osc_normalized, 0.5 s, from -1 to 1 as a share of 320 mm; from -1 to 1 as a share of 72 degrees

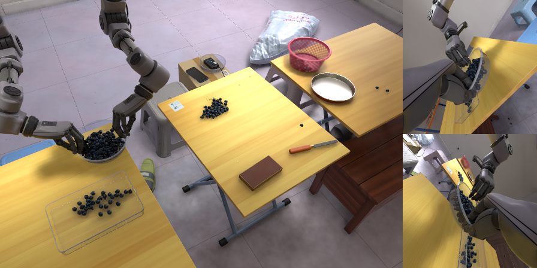R 403 -105 105, 40 25 -88, 0 96 27, 0, tips 15 41 124, 21 52 125, 5 54 125, -12 57 121, -29 49 109. L 402 59 106, 40 -25 -88, 0 96 -27, 0, tips 15 -42 124, 21 -54 125, 5 -56 126, -12 -58 121, -29 -50 109. Base. Camera 1146 -19 905, -59 29 -75, 43 90 1

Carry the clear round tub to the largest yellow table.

[0.000, 0.000, 0.000, 0.000, 0.000, 0.000, 1.00, 0.000, 0.000, 0.000, 0.000, 0.000, 0.000, 0.000, 0.000, 0.000, 0.000, 0.000, 0.000, 0.000, 0.000, 0.000, -0.001, 0.002, -0.002, 0.000, 0.001, -0.003, 1.00, 0.000, 0.000, 0.000, 0.000, 0.000, 0.000, 0.000, 0.000, 0.000, 0.000, 0.000, 0.000, 0.000, 0.000, 0.000, -0.056, -0.182, -0.037]
